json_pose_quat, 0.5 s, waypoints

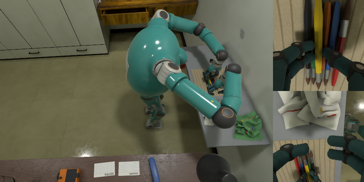R 357 -234 961, -1 0 -100, -100 1 1, 26, tips 0 -23 129, 12 21 131, -12 21 130. L 406 -36 861, 0 -2 -100, 100 3 0, 11, tips 0 14 146, 12 -14 146, -12 -13 147. Base. Camera -124 -741 1840, -3 53 -85, 100 -2 -5
{"right": {"position": [0.357, -0.234, 0.961], "rotation": [0.005, 0.705, -0.709, -0.004], "gripper": 0.026, "thumb": [0.000, -0.023, 0.129], "index": [0.012, 0.021, 0.131], "middle": [-0.012, 0.021, 0.130]}, "left": {"position": [0.406, -0.036, 0.861], "rotation": [0.005, 0.698, 0.716, -0.008], "gripper": 0.011, "thumb": [0.000, 0.014, 0.146], "index": [0.012, -0.014, 0.146], "middle": [-0.012, -0.013, 0.147]}, "base": [0.000, 0.000, 0.000]}

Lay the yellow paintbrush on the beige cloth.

{"right": {"index": [0.012, 0.021, 0.130]}, "left": {"gripper": 0.036, "thumb": [0.000, 0.027, 0.146], "index": [0.012, -0.026, 0.146], "middle": [-0.012, -0.026, 0.147]}}
